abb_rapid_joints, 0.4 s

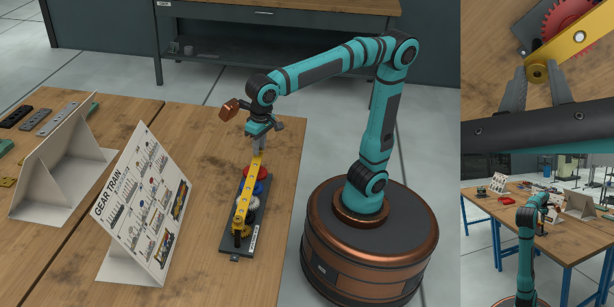R joints -36 -2 100 0 82 65, 524 337 984, 0 1 -100, 49 87 1, 26. Base. Camera 450 1477 1818, 12 -79 -60, -99 -15 0
MoveAbsJ [-35.9,-2.5,100.0,0.3,82.1,65.0], vmax, fine, tool0;
g_MoveTo 25.8;
Set_base [0.0,0.0,0.0];

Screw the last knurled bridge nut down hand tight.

MoveAbsJ [-36.1,-2.5,100.0,-0.1,82.0,123.0], vmax, fine, tool0;
g_MoveTo 15.9;
Set_base [0.1,0.1,0.0];
